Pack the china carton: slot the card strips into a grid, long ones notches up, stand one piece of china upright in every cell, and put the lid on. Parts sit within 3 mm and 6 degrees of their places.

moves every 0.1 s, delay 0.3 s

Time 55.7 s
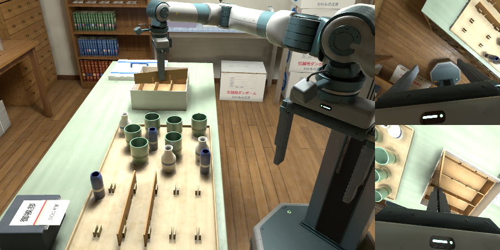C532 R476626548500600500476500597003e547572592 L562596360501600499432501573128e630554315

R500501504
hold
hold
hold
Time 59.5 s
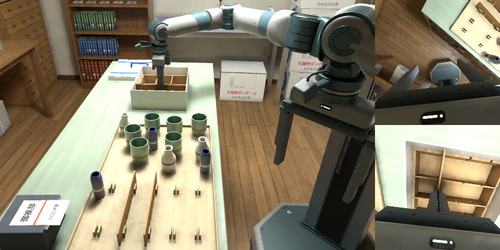C532 R475647557500600500505500600003e551573594 L562596360501600499432501573128e630554315

R502511500
hold
hold
hold
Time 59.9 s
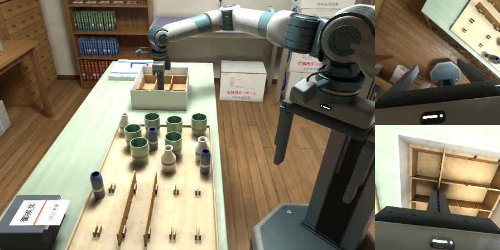C532 R475653557500600500505500600003e551574594 L562596360501600499432501573128e630554315

hold
R501499500500500500514
R501499500500500500510
hold
hold
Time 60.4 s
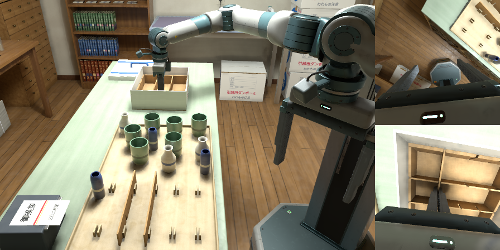C532 R475654557500600500505500600003e551574594 L562596360501600499432501573128e630554315

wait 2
R501489500
R501479500
R501465500
R501454500e500499500
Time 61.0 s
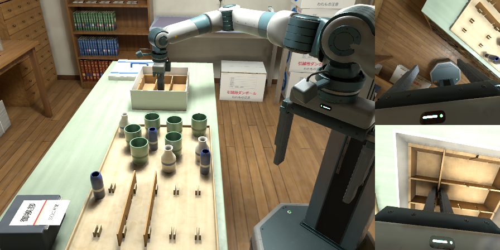C532 R475654557500600500505500600013e551574594 L562596360501600499432501573128e630554315

R502447500e498499499
R501446496500499500500e495497498
R502455479500495499500e487496494
R502466457501489499500
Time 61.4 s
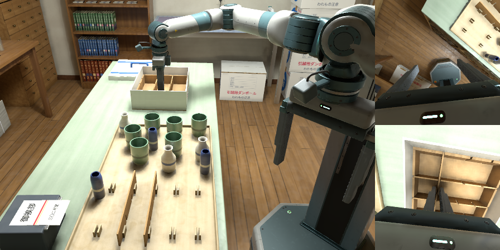C532 R475645557500600500505500600013e552573594 L562596360501600499432501573128e630554315

R502480438501484499500
R503490429501481500500
R503496426500480500500
R503498425499479500509
